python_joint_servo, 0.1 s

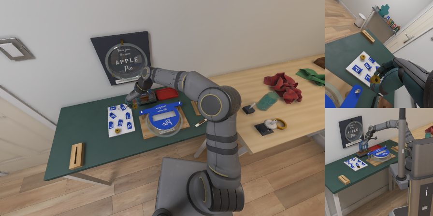R joints -8 39 41 82 12 52 -75, 394 372 933, 1 -1 -100, -30 95 -1, 20, tips 12 22 104, 19 54 105, 5 55 105. Torso joints 496. Base. Camera 13 169 1459, 59 8 -80, 13 -99 0
arm.servo_j([-0.134, 0.675, 0.719, 1.434, 0.205, 0.915, -1.306])
arm.gripper.move(0.020)
arm.move_thumb(0.012, 0.022, 0.104)
arm.move_index(0.019, 0.054, 0.105)
arm.move_middle(0.005, 0.055, 0.105)
torso.move(0.496)
base.move(0.000, 0.000, 0.000)

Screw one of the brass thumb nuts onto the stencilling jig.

arm.servo_j([-0.083, 0.781, 0.766, 1.349, 0.148, 1.135, -1.576])
arm.gripper.move(0.005)
arm.move_thumb(0.013, 0.034, 0.101)
arm.move_index(0.019, 0.048, 0.104)
arm.move_middle(0.005, 0.049, 0.103)
